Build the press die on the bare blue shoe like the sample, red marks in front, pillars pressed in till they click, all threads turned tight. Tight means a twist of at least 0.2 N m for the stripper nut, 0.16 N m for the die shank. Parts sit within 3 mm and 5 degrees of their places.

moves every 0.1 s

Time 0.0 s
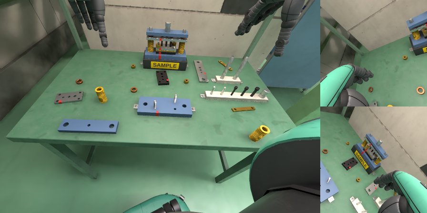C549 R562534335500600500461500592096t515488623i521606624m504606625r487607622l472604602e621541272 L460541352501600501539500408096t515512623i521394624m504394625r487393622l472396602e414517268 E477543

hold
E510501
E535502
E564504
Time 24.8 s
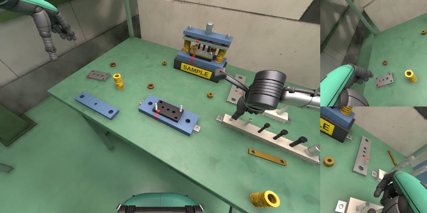C552 R568597318500600500572500570013t517528607i517566608m506544574r490540566l479539559e623540255 L429549345500600500500500400096t515512623i521394624m504394625r487393622l472396602e378529258 E500544

R499506502500499500500
R499513501e499500502
R500518500
R500513500
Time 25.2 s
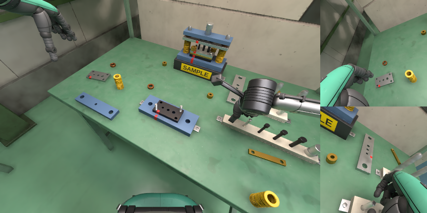C552 R567603318500600500571500570013t517528607i517566608m506544574r490540566l479539559e622541256 L429549345500600500500500400096t515512623i521394624m504394625r487393622l472396602e378529258 E500544

R500506499
hold
hold
R500499500t500503500i500497500
Rt500505500i500495500
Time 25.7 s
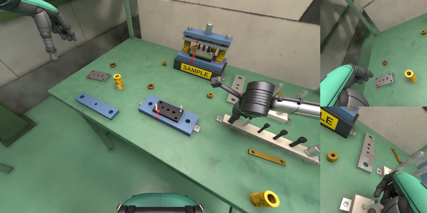C552 R567604318500600500571500570010t517529607i517565608m506544574r490540566l479539559e622542256 L429549345500600500500500400096t515512623i521394624m504394625r487393622l472396602e378529258 E500544

Ri501495500
Ri501495500
Ri501495500
Rt500502500i500495500
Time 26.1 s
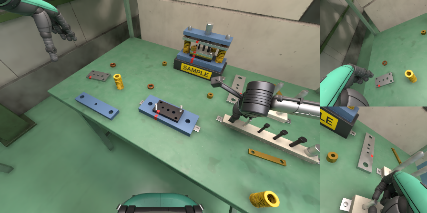C552 R567604318500600500571500570004t517533607i519559608m506544574r490540566l479539559e622542256 L429549345500600500500500400096t515512623i521394624m504394625r487393622l472396602e378529258 E500544

Rt500502500i500495500
Rt500503500i500495500
Rt500500499i500499499
Rt501503497i501497497m500500499r500500498l500500499
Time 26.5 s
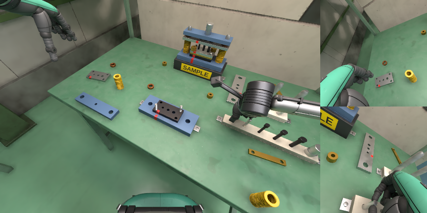C552 R567604318500600500571500570001t517534607i519556608m506544574r490540566l479539559e622542256 L429549345500600500500500400096t515512623i521394624m504394625r487393622l472396602e378529258 E500544

Rt501506496i501494496m500500497r500500497l500500497
Rt501507496i501493496l501500497
R500497500t501507497i501492496m500500497r500500497
R500484500m500500497r500500497l501501498
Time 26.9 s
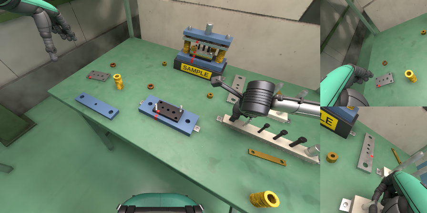C552 R567603318500600500571500570000t517535606i519555607m506544570r490540563l479539556e622542256 L429549345500600500500500400096t515512623i521394624m504394625r487393622l472396602e378529258 E500544

R496470500500499500500m500500497l500500498
R482467499500492500500m500500497r500500497l500500498
R465472500500484500500m500500497l500500498
R452482500500479500500m500500497r500500497l500501498
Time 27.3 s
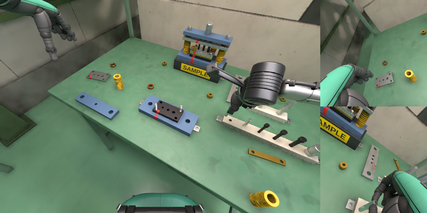C552 R557590318500600500559500581000t517535606i519555608m506544566r491540559l479540553e621539259 L429549345500600500500500400096t515512623i521394624m504394625r487393622l472396602e378529258 E500544

R444489501500477500500e482500533
R441493501499477500500m500500497r499501498l500501498e477500537
R441494501500477501500e474500535
R441495500500477501500
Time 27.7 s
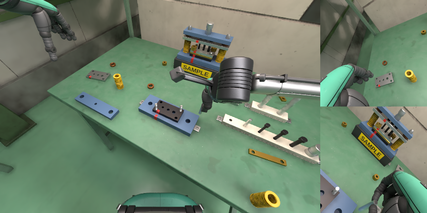C552 R532587318500600500528500596000t517535606i519555608m506544563r490541557l478541551e611539274 L429549345500600500500500400096t515512623i521394624m504394625r487393622l472396602e378529258 E500544

R444498500500477500500m500501499r500501499l500501499
R454505500500480500500
R468513500500485501500
R485515500500491501500r500502499
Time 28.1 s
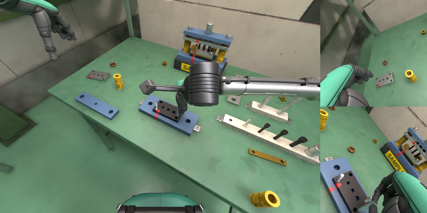C552 R515590318501600500502500600000t517535606i519555608m506545562r490542556l478542551e601542284 L429549345500600500500500400096t515512623i521394624m504394625r487393622l472396602e378529258 E500544

R496513499
R501507500
hold
hold
hold
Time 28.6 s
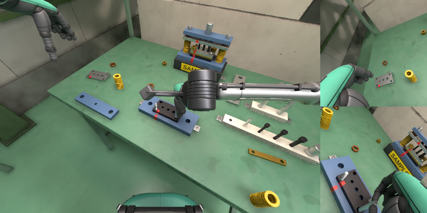C552 R515593318500600500501500600000t517535606i519555608m506545562r490543556l478542550e600544284 L429549345500600500500500400096t515512623i521394624m504394625r487393622l472396602e378529258 E500544

R500500499501500500500
R500501499502500500500
R500502499503500500500
R500503500503500500500
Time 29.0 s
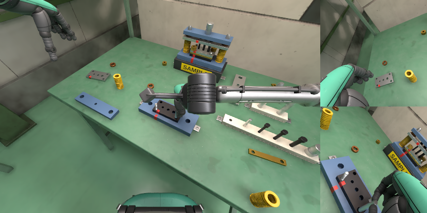C552 R514594318500600502501498600000t517535606i519555608m506545562r490543556l478542550e600544284 L429549345500600500500500400096t515512623i521394624m504394625r487393622l472396602e378529258 E500544

R500503500502500500500
R500503500502500500500e500498500
R500504499
R500504500
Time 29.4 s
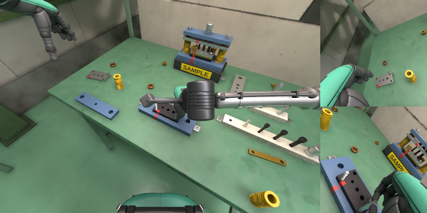C552 R515595318500600505501495600000t517535606i519555608m506545562r490543556l478542550e601544284 L429549345500600500500500400096t515512623i521394624m504394625r487393622l472396602e378529258 E500544

R500505500
R500505500
R500505499
R500505499
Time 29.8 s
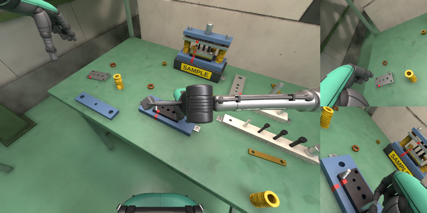C552 R514598318500600505501495600000t517535606i519555608m506545562r490543556l478542550e600546283 L429549345500600500500500400096t515512623i521394624m504394625r487393622l472396602e378529258 E500544

R500504500
R500504500
R500504500
hold
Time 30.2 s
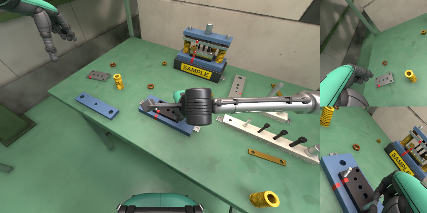C552 R514599318500600505501495600000t517535606i519555608m506545562r490543556l478542550e600546283 L429549345500600500500500400096t515512623i521394624m504394625r487393622l472396602e378529258 E500544

R500500500
hold
hold
hold
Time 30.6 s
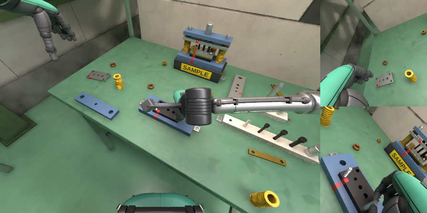C552 R514599318500600505501495600000t517535606i519555608m506545562r490543556l478542550e600546283 L429549345500600500500500400096t515512623i521394624m504394625r487393622l472396602e378529258 E500544

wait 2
R501499499t500505498i501493496
Rt500502499i500497498
R500498500t500499500i500501500
R500497500
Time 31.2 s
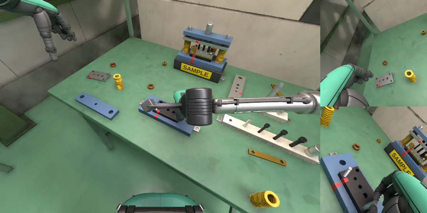C552 R515599318500600505501495600001t517535606i519556608m506545562r490543556l478542550e601546283 L429549345500600500500500400096t515512623i521394624m504394625r487393622l472396602e378529258 E500544

R500493500499500500500t500498500i500502500
R500488500498500500500t500497500i500502500
R500485501497500500500t500496500i499504500
R500486500496500500500t500498500i499505500m500499504r500499502l500499501
